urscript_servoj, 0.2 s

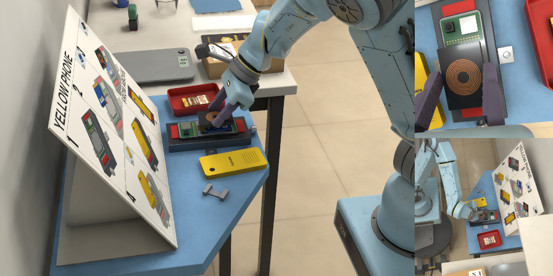R joints -20 29 -78 132 67 66 48, 430 -226 60, 60 1 -80, 1 -100 -1, 47. Torso joints 340. Camera 549 644 633, -9 -80 -60, -99 13 -2
servoj([-0.3413, 0.5054, -1.3606, 2.2961, 1.1772, 1.1488, 0.8341])
rq_move(89)
set_torso([0.340])

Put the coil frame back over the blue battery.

servoj([-0.3239, 0.5155, -1.3431, 2.3027, 1.1972, 1.1515, 0.8107])
rq_move(122)
